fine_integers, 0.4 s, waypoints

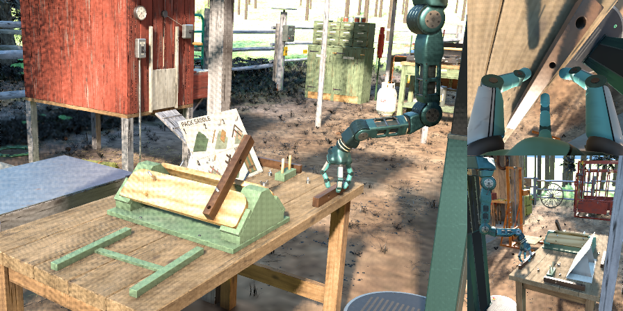R 307 132 22, 0 0 -100, -100 3 0, 55, tips 0 -36 153, 31 18 153, -31 18 152. Base. Camera -381 2082 641, 50 -83 -25, -85 -52 4
30698,13220,2196,21880,-22519,-54,5472,0,-3589,15299,3103,1792,15250,-3054,1763,15224,0,0,0

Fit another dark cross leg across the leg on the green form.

30684,13271,750,21887,-22536,-51,5493,0,-3616,15321,3104,1826,15195,-3107,1728,15231,-1,0,4
